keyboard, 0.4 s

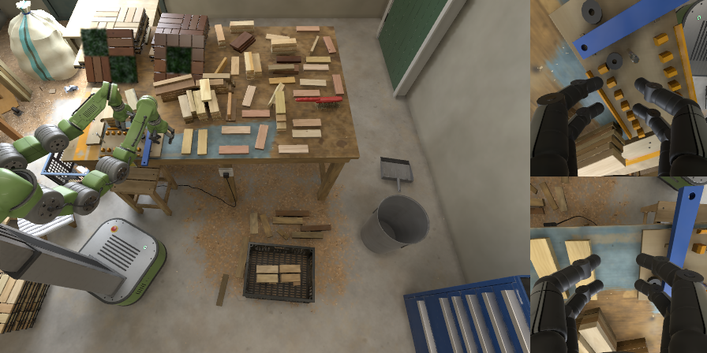R -494 1218 825, -1 100 0, -100 -1 -2, 42, tips 18 -29 147, 18 29 146, -18 28 146, -18 -29 147. L -685 1228 911, -1 100 -1, -45 -1 -89, 37, tips 19 26 147, 18 -26 147, -18 -27 147, -18 27 147. Base. Camera 2091, 1 89 45, 100 -2 0

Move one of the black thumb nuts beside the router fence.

R> d3 r2 L> d11 f34 w1 e1
